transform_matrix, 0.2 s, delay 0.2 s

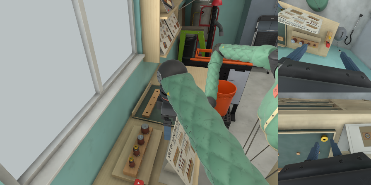R 480 -233 60, 37 6 -93, -15 99 0, 37. L 619 318 583, 0 0 -100, 0 100 0, 110. Base. Camera 581 770 1058, 25 -77 -59, -96 -26 -6
right matrix: -0.916 -0.154 0.370 0.480 -0.142 0.988 0.061 -0.233 -0.375 0.003 -0.927 0.060; gripper: 0.037
left matrix: -1.000 -0.001 -0.003 0.619 -0.001 1.000 0.001 0.318 0.003 0.001 -1.000 0.583; gripper: 0.110
base: 0.000 0.000 0.000

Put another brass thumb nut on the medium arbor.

right matrix: -0.916 -0.154 0.370 0.483 -0.142 0.988 0.061 -0.233 -0.375 0.003 -0.927 0.048
left matrix: -1.000 -0.001 -0.003 0.619 -0.001 1.000 0.000 0.318 0.003 0.000 -1.000 0.583
